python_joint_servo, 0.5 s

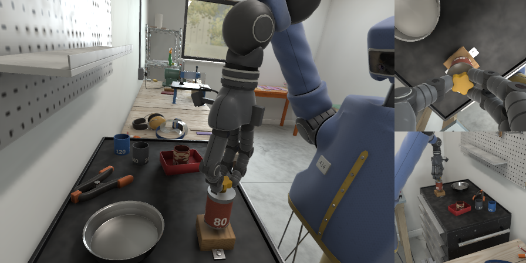R joints 147 4 -111 106 -55 49 -30, 562 175 151, 0 1 -100, -69 -72 0, 20, tips 0 -21 177, 15 20 178, -15 21 178. Torso joints 496. Camera 685 535 385, -16 -92 -36, -99 13 10
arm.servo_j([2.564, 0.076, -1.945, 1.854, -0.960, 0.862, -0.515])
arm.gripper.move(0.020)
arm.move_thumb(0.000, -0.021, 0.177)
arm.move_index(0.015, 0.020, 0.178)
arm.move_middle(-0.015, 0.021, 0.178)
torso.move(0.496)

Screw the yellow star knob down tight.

arm.servo_j([2.480, 0.102, -1.845, 1.843, -1.111, 0.822, 0.403])
arm.gripper.move(0.005)
arm.move_thumb(0.000, -0.003, 0.169)
arm.move_index(0.015, 0.007, 0.173)
arm.move_middle(-0.015, 0.008, 0.174)
